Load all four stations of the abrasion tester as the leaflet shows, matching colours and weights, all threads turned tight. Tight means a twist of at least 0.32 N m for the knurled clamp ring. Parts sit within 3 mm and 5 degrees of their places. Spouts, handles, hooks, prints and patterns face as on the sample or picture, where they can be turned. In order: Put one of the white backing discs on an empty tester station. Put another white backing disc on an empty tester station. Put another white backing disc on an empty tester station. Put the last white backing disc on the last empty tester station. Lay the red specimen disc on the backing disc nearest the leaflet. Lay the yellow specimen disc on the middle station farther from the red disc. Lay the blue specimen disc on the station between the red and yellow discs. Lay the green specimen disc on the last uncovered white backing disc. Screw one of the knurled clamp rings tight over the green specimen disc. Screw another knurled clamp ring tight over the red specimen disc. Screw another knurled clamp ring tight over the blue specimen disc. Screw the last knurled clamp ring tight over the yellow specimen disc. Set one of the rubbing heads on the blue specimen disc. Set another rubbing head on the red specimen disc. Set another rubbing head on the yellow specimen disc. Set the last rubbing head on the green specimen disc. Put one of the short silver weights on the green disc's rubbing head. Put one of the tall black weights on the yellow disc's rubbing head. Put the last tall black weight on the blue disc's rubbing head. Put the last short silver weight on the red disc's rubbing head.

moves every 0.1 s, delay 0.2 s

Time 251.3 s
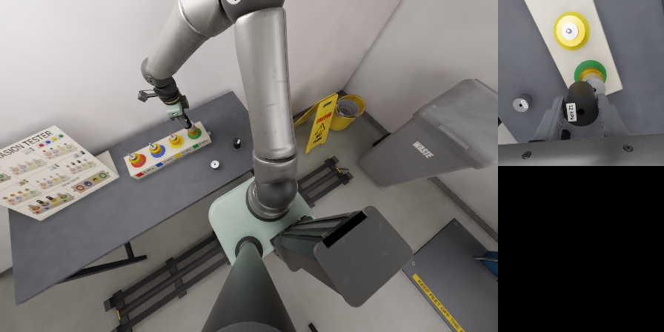C568 R426641358500600500462500593038e497530337

R474501490500482501500
R482503493500490500500
R488504496500495500500
R492504497
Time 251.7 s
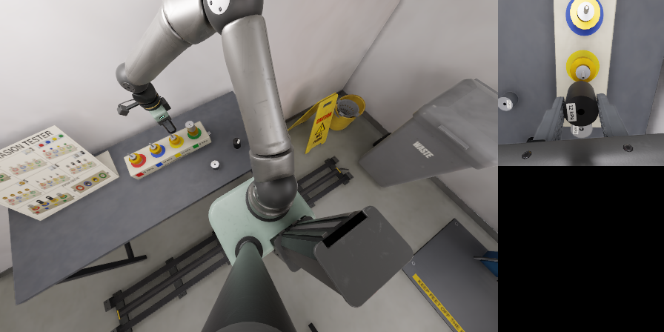C568 R414642354500600500436500577038e490536342

R496503498
R498502499500500500500
R500500500
hold
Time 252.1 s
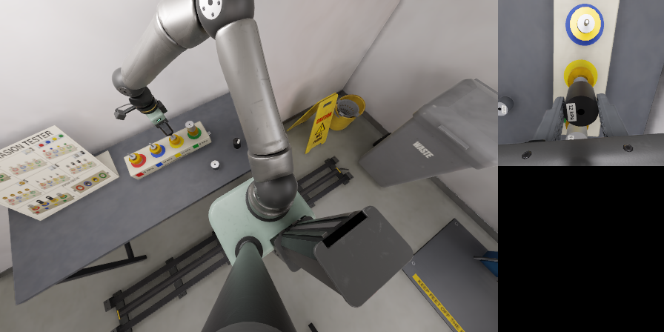C568 R411644353500600500435500576038e488538343

hold
hold
R500500500500505500500
R500501500500509500500
R501501499500509500500
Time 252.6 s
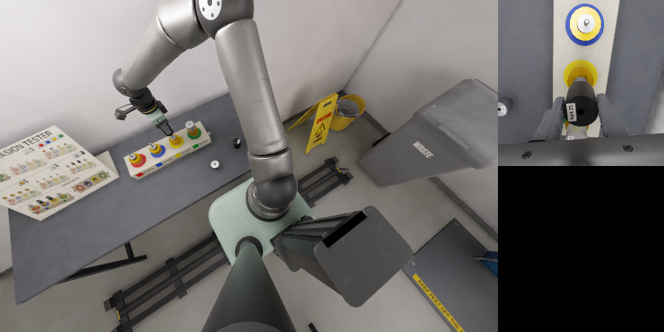C568 R412644353500600500437500578038e488538342

R501501499500507500500
R500500500500506500500
R500501500500504500500
R500505500
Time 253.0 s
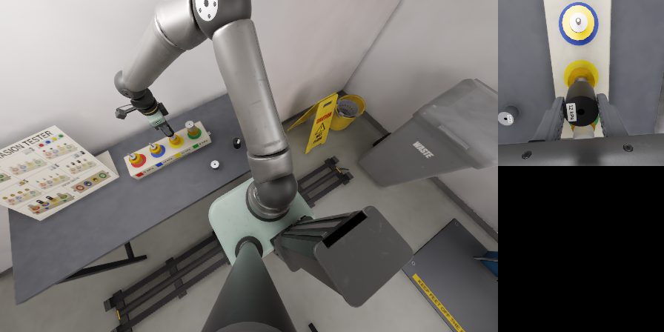C568 R412646353500600500447500585038e487537342

R500509500
R500511500
R501511499
R500508500
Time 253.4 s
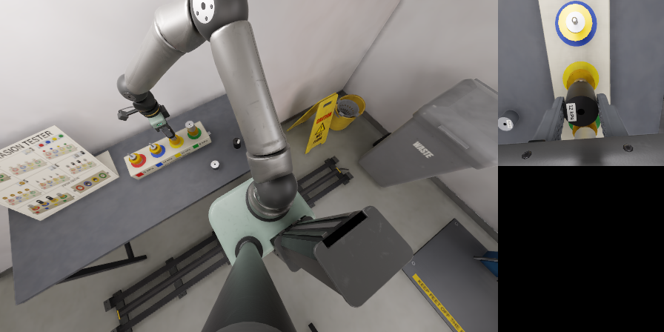C568 R412650353500600500448500585038e485539343

R500506500
R500504500
R500502500
R500501500
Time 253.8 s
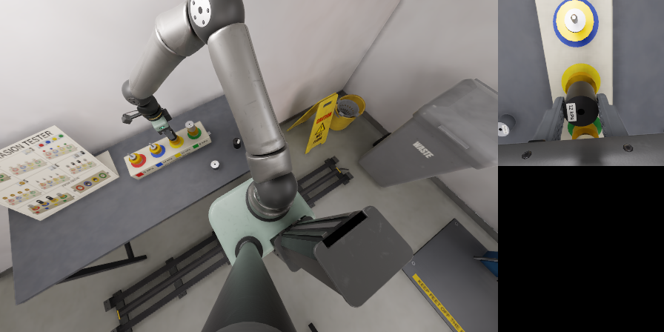C568 R412654353500600500448500585038e484541344

hold
hold
R500498500
hold
hold
hold
R500500500500500500515
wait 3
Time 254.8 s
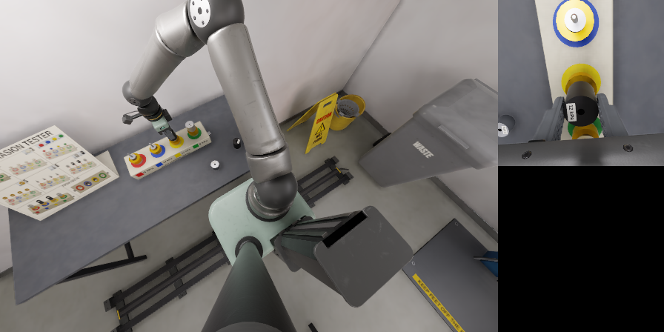C568 R412654353500600500448500585053e484541344

R500497500
R500488500
R504479500
R514475500
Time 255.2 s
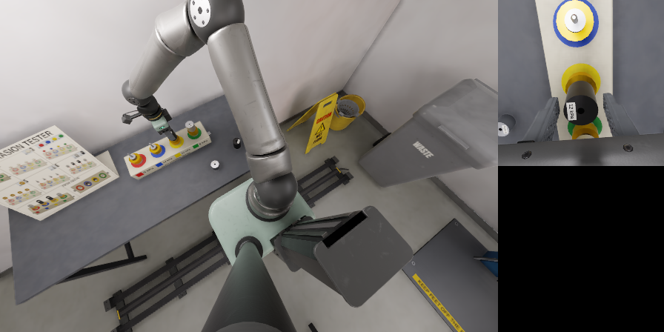C568 R412651353500600500448500585053e484540343

R526479501
R539491502
R548502502
R550509502
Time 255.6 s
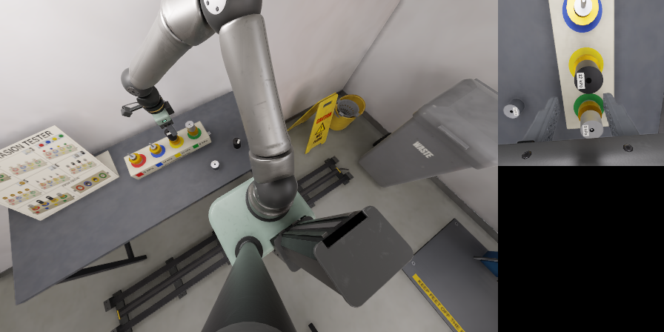C568 R423643353500600500448500585053e495532338

R549514502
R548517502e525494497
R548518502
R548519502
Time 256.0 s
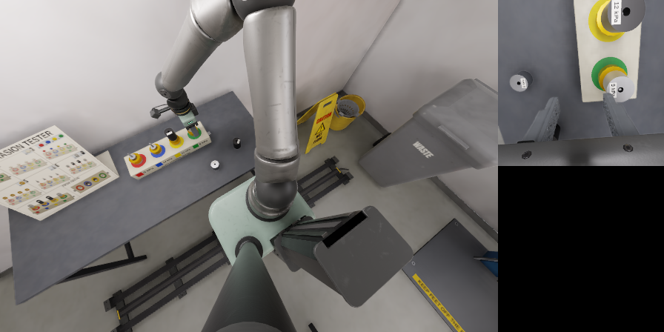C568 R445649354500600500448500585053e507527335

R547521502
R546522502
R544522502
R538520501
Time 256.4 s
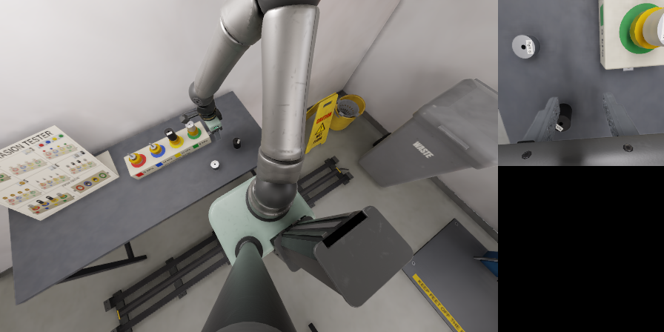C568 R466658354500600500448500585053e515526334

R531518501
R523515501
R516511501
R510508500
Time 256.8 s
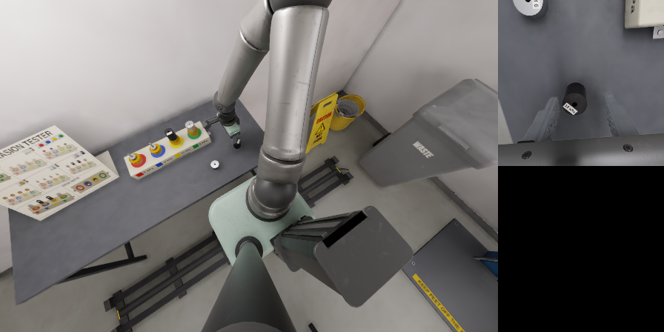C568 R480666355500600500448500585053e518528336

R507506500
R504505501
R502503500
hold
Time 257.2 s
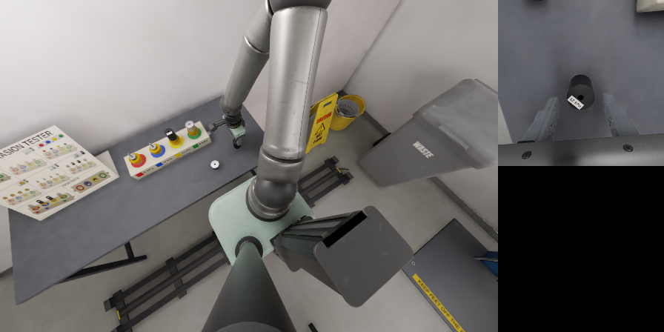C568 R483669355500600500448500585053e518528338

R500500500
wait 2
R500509500
R499518500
R498518500
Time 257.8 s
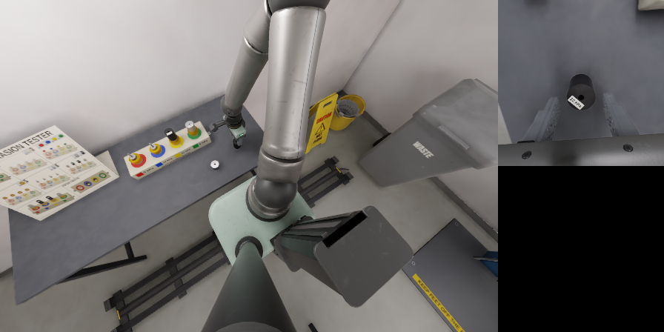C568 R483670355500600500448500585053e517530339

R500512500e492508510
R501508500e496506507
R500506500
R499503500
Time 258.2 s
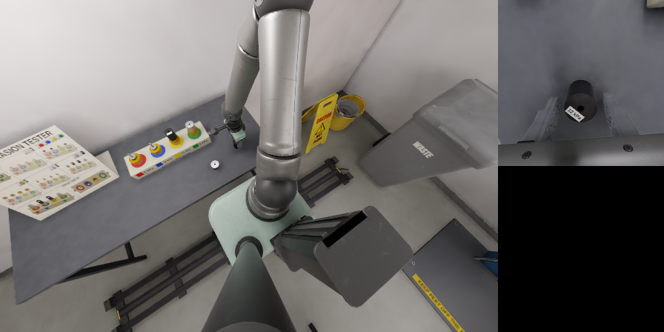C568 R483677355500600500448500585053e512534344

R500501500
hold
R500500500500501500475
hold
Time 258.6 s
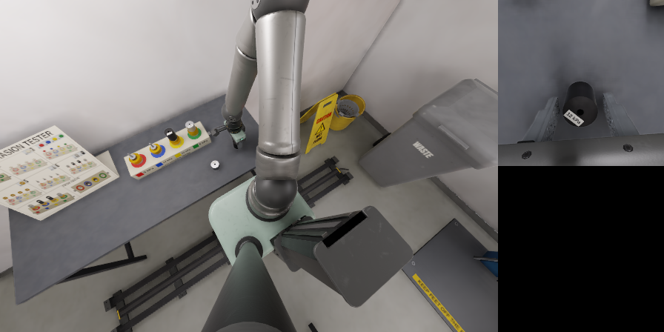C568 R483678355500600500448500585053e511534345

R500500500500500500500
hold
R500498499
R498491494
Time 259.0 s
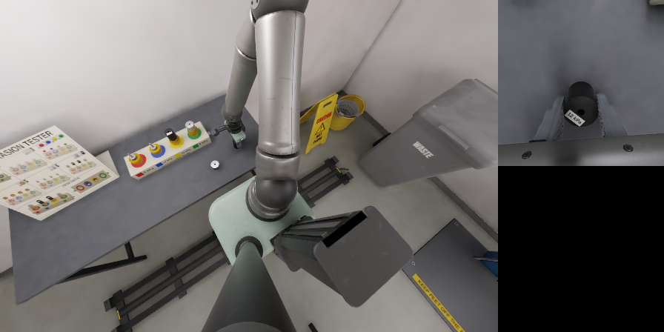C568 R483678355500600500448500586037e511534345

R493481488500501500500
R481475481500505500500
R469471477500508500500
R460471477500511500500
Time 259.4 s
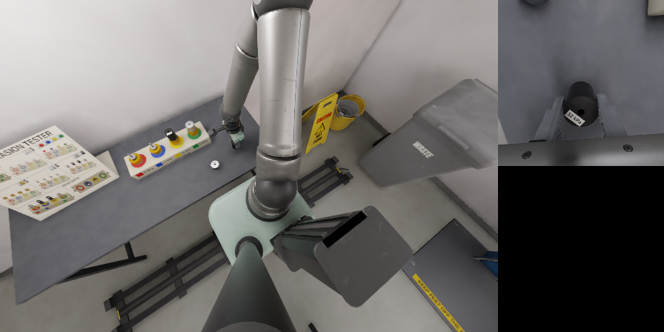C568 R479672350500600500451500587037e511529339

R457474480500512500500
R454477483500512500500
R452478485500513501500
R451478488500513501500
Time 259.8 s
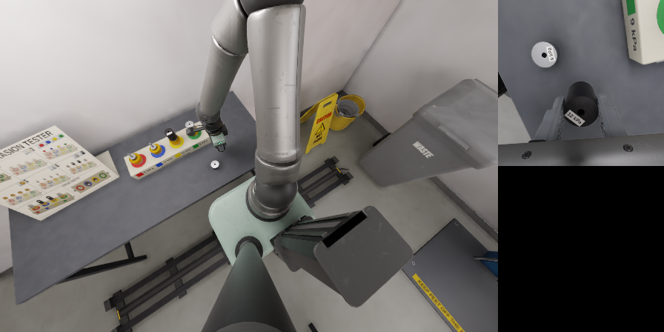C568 R461661341501600500467500594037e504523329

R451479491500512500500
R449481492500512500500
R449482494500513501500e479507502
R449483496500513501500e479509504
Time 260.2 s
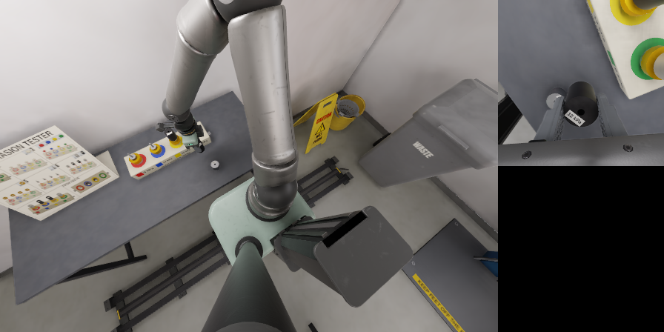C568 R441653337501600500484500599037e498523327

R449484498500512501500e475511503
R448485500500512500500
R449486503500512500500
R452490506500511501500
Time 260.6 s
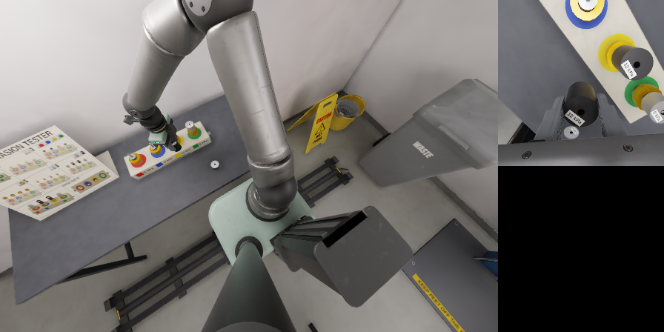C568 R416645336501600500506500600037e484528328

R457493506500510501500
R467496507500506500500
R476498506500503500500
R485500506
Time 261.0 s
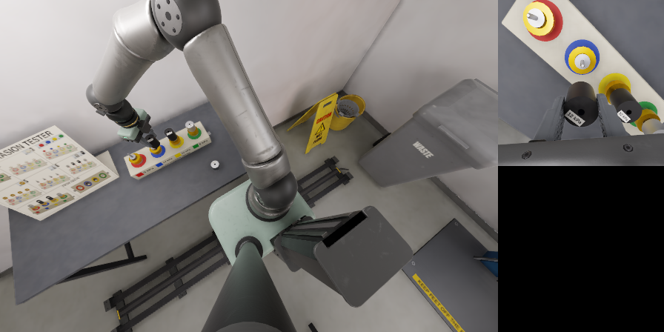C568 R398643338500600500519500598037e475534330

R491501505501501501500
R494502503
R496501501
R499500501
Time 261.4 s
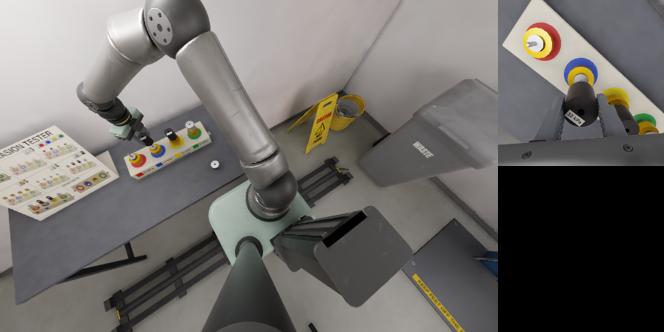C568 R392644341500600500522500598037e469538331

hold
hold
hold
R500502500
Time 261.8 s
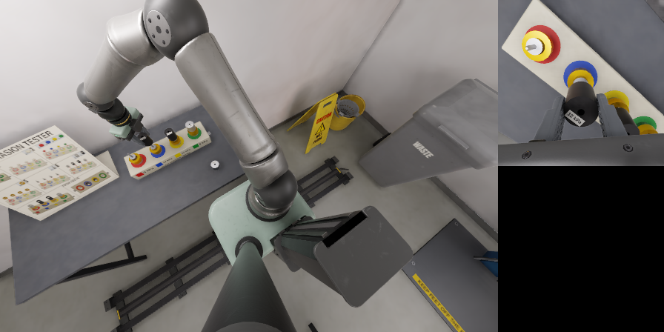C568 R391644341500600500522500598037e469539331

R501505499
R501508499
R500510500
R500512500
R501511500
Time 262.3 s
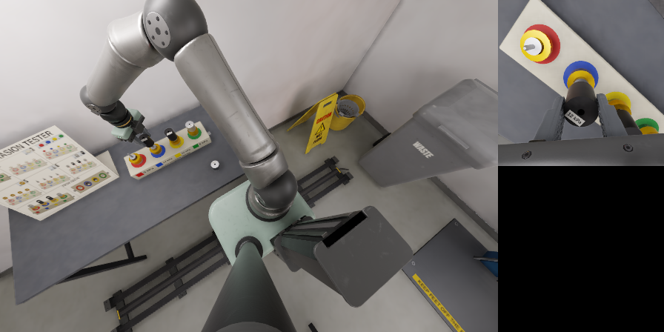C568 R392648341500600500521500598037e467540332

R500508499
R500506499
R500504500
R500502500
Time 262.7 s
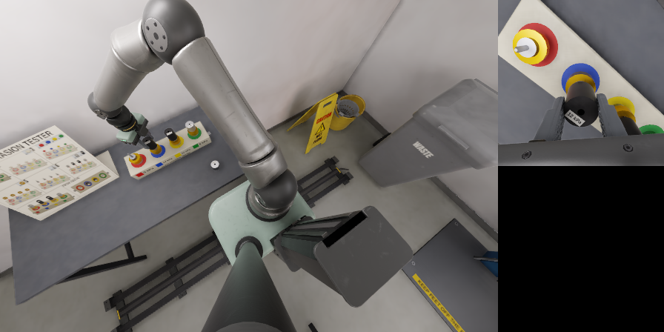C568 R392653341500600500521500598037e466542333

R500501500
hold
hold
R500498500
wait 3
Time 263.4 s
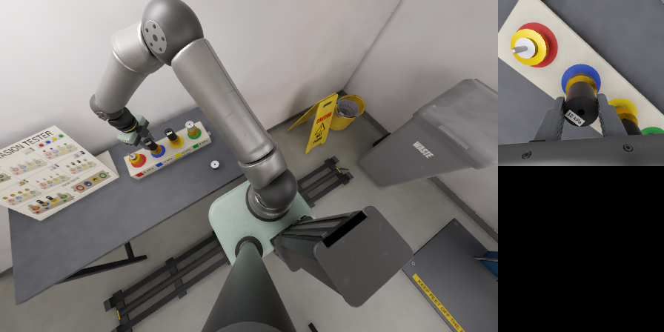C568 R392654341500600500521500598037e465543333

R500500500500500500516
hold
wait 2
R500497500
R500488500
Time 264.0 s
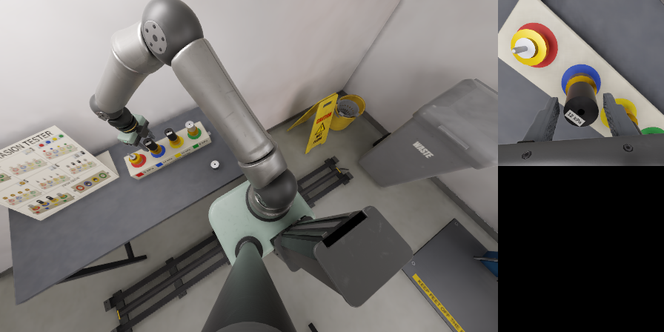C568 R391654341500600500521500598053e465543333

R504480499
R513475497
R524478495
R538489493
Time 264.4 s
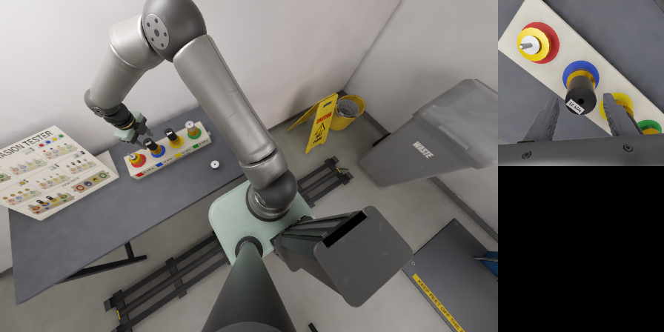C568 R394646340500600500521500598053e470538331

R546501491
R548509490
R547514490
R547517490
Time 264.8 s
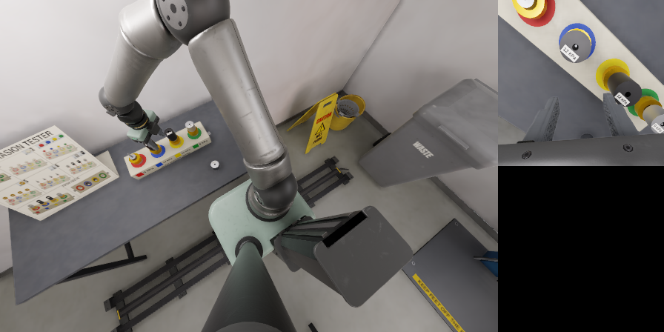C568 R413645336499600501521500598053e481528326

R546519490
R545520490
R544522491
R543524491
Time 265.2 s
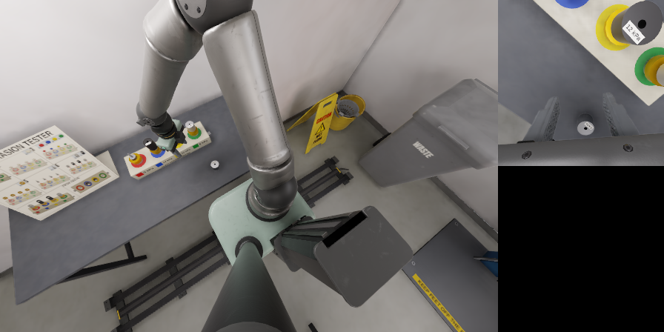C568 R433653332500600500521500598053e488523322

R541525492
R535524493
R527521494
R519517496
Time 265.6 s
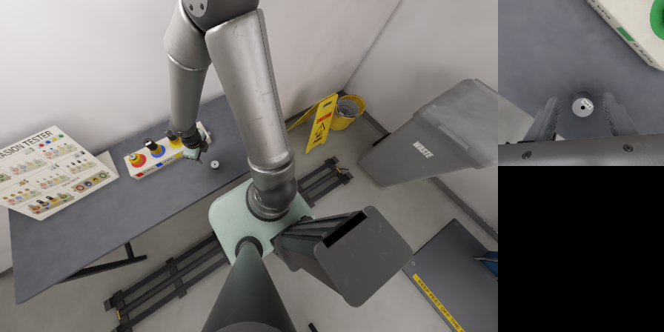C568 R451664328500600500521500598053e488523322

R513513497
R508509498
R505507499
R503506500
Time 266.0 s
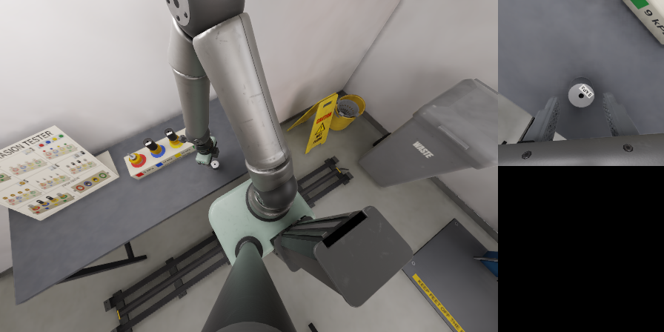C568 R457670326500600500522500598053e483525322

R501504500
R500502500
hold
hold
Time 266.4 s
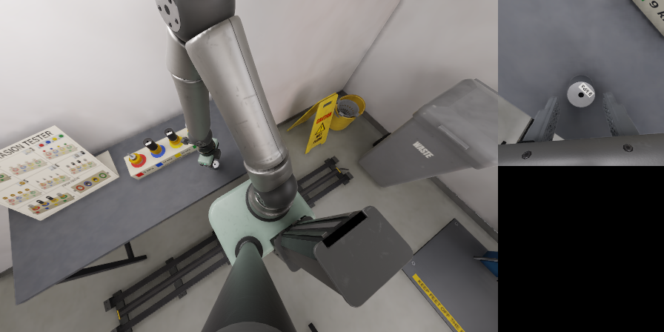C568 R458672326500600500522500598053e481526322

R499508500
R499516500
R499517500
R501514500
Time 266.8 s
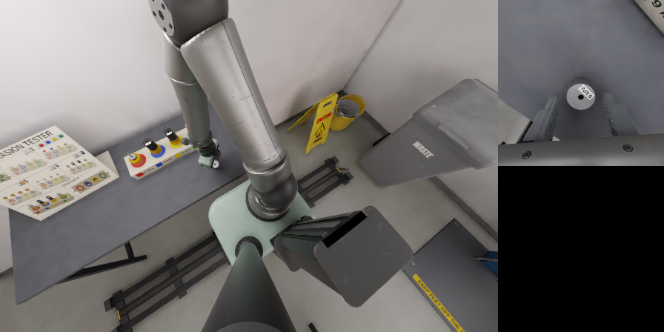C568 R458676326500600500521500598053e476528322

R501511500
R500508500
R500505501
R500504500500500500475
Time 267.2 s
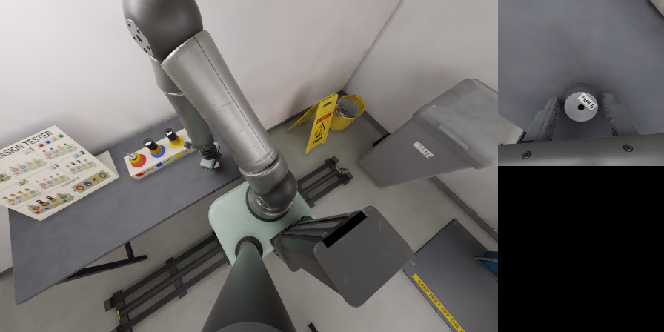C568 R458680326500600500521500598053e469532321

hold
hold
hold
R499499500500501500500
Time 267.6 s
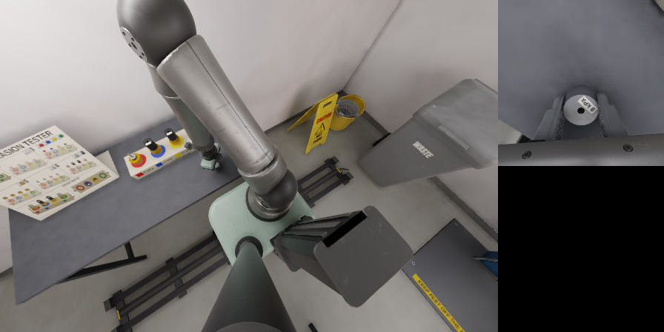C568 R458682326500600500522500598037e466533320

R496490498500503500500
R491478496500507500500
R480471494500520500500e535482504
R468468493500535500500
R461470493500544500500
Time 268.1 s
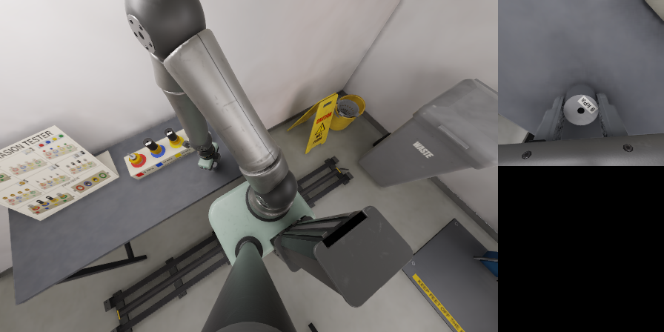C568 R456677325500600500527500596038e472530321

R458475494499548501500
R457478496499549501500
R457479498500548500500
R456480499500548500500
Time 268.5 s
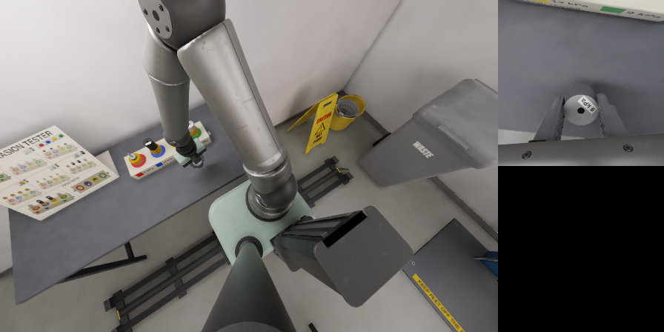C568 R440665323500600500579500562038e478524316

R455482500500549500500
R455483501500549500500
R454483501501548501500e481507488
R455485503501548501500
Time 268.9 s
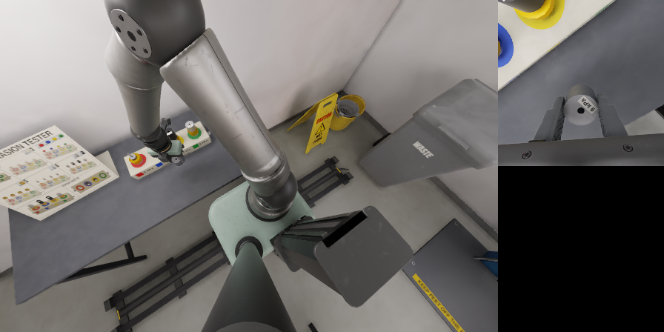C568 R418655322501600499598499482038e469525306

R455486504500549500500
R454487504500549500500
R454489505501548501500
R456491506501545501500
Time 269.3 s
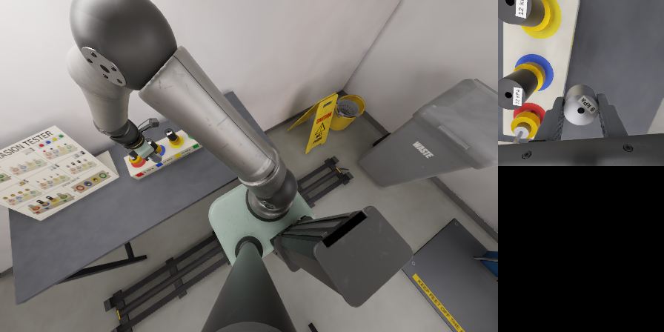C568 R398649324501600499560499420038e459530301

R459493507500540500500
R467496507500529500500
R476499506500517501500
R484501505500509501500
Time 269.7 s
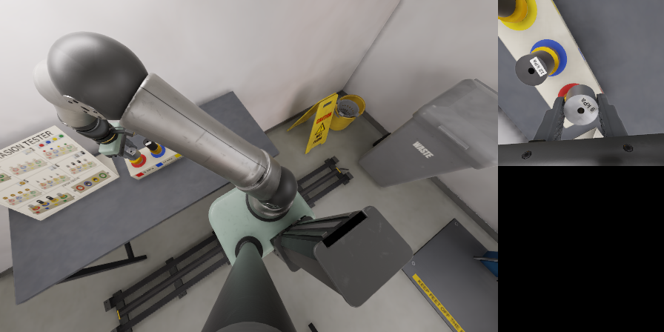C568 R379646327501600500500500400038e448539297

R489502504500504500500
R494503503
R497503502
R499501501
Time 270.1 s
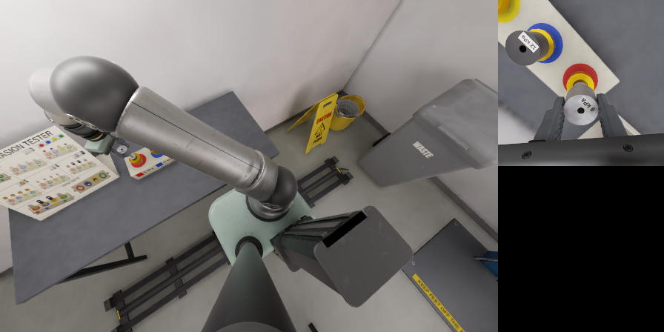C568 R372647329500600500487500401038e444543298

hold
hold
hold
R500502500
R500506499
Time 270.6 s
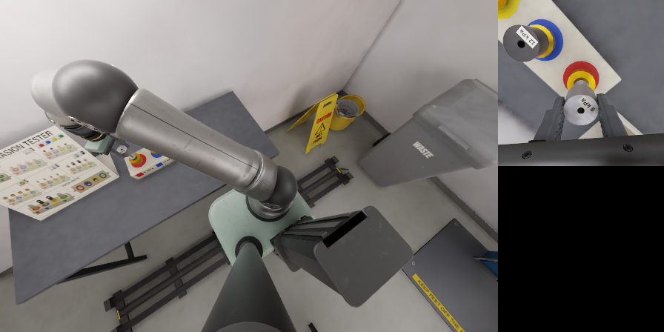C568 R372648329500600500487500401038e444544298

R500509499
R501510499
R501511500
R500512500
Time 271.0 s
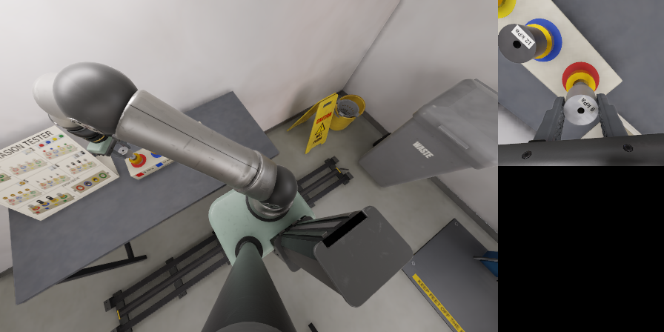C568 R372651329500600500487500401038e442546298

R500510500
R500507500
R500504500e497503496
R500503500e497503494
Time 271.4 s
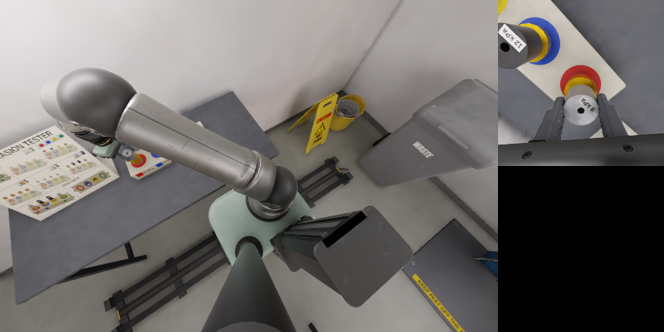C568 R372657329500600500487500401038e441548299

hold
hold
R500499500
hold
